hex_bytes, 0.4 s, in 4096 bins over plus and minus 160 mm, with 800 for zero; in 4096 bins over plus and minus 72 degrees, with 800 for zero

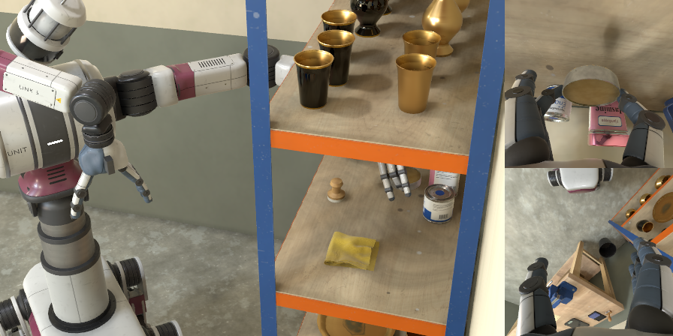R -334 936 1307, 0 100 0, 89 0 45, 126, tips 0 -75 145, 23 74 147, 0 74 147, -23 74 147. L 345 1140 1657, 43 89 -14, 31 0 95, 76, tips 0 50 145, 23 -83 143, 0 -43 147, -23 -87 141. Camera 1194, -2 55 83, 100 4 0

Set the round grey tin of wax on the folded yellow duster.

8008008008008008000008008008008008008008008008008008008008AA57E6E5800800800850800800800800800800800800800800800800
